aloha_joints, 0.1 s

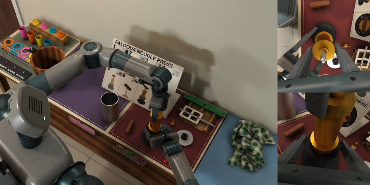R joints 56 56 -75 121 -117 33 6, 588 -109 864, 41 71 -57, 86 -50 0, 90. L joints 93 2 -84 82 -88 96 -165, 589 -107 983, 0 0 -100, 91 41 0, 58. Torso joints 666. Base. Camera -99 -612 2198, 46 42 -78, 69 -72 2
[1.619, 0.029, -1.466, 1.434, -1.541, 1.681, -2.878, 0.45, 0.979, 0.969, -1.302, 2.104, -2.048, 0.582, 0.098, 0.70, 0.666, 0.000, 0.000, 0.000]

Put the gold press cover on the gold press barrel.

[1.618, 0.028, -1.467, 1.436, -1.541, 1.681, -2.876, 0.55, 0.983, 0.969, -1.305, 2.100, -2.038, 0.579, 0.084, 0.62, 0.666, 0.000, 0.000, 0.000]
